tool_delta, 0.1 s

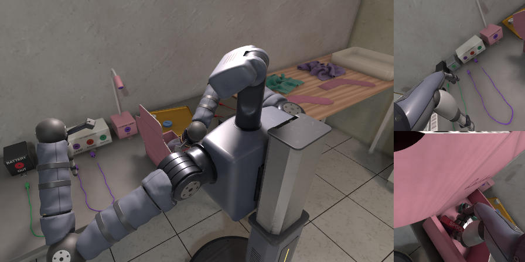R -108 749 816, 0 100 0, -84 0 54, 12, tips 15 34 124, 23 61 125, 6 61 125, -10 43 56, -22 42 51. L -442 584 644, 0 100 0, 59 0 -81, 96, tips 15 12 123, 23 -106 124, 6 -106 125, -10 -40 66, -21 -39 60. Base. Camera 1588, -1 58 81, 100 2 0

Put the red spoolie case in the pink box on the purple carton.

R500500499500500500488t500502500i500499500m500499500r500500500l500500500 L500500500t500500500i500500500m500500500r500500500l499500500 B500500500
